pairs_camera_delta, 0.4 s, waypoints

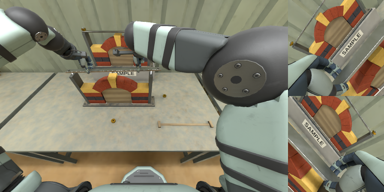R -30 -145 502, 0 67 75, -1 -75 67, 19, tips 12 21 104, 20 52 105, 5 53 105, -9 36 47. L -287 -137 500, -1 67 74, 0 74 -67, 19, tips 13 -23 104, 20 -55 105, 5 -55 105, -8 -36 46. Base. Head 0 48. Camera 603, 0 -67 -75

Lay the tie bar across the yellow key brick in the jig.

R: position x=+2 y=+1 z=-6 rotation rx=+0.4 ry=-0.2 rz=+0.2 grip=-15 thumb thumb_x=+2 thumb_y=+16 thumb_z=-4 index index_x=-1 index_y=-8 index_z=-3 middle middle_x=+0 middle_y=-8 middle_z=-3 ring ring_x=+0 ring_y=+0 ring_z=+0 | L: position x=+1 y=+0 z=-7 rotation rx=+0.2 ry=+0.0 rz=+0.1 grip=-15 thumb thumb_x=+1 thumb_y=-17 thumb_z=-6 index index_x=-1 index_y=+9 index_z=-3 middle middle_x=-1 middle_y=+8 middle_z=-3 ring ring_x=+0 ring_y=+0 ring_z=+0 | base forward=+50 left=+34 turn_left=+0.1
